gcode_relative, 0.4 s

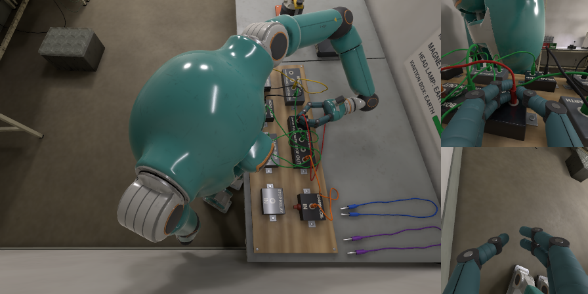R -129 -315 360, -67 8 -74, -38 82 43, 17, tips 0 -18 145, 12 16 146, -12 16 146. L 232 286 854, -76 -64 -14, -64 77 -4, 4, tips 0 10 145, 12 -10 146, -12 -12 146. Base. Camera 193 -199 1580, -22 29 -93, 86 50 -5

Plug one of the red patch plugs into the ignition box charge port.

T1 G91 G1 X0.0 Y0.0 Z0.0 A0.0 B0.0 C0.0 S16.7
T2 G91 G1 X6.4 Y5.5 Z10.6 A0.0 B0.0 C0.0 S12.1
T2 M100 (thumb) 0.0 40.4 23.9
T2 M100 (index) 0.0 -33.5 15.7
T2 M100 (middle) 0.0 -33.2 15.8
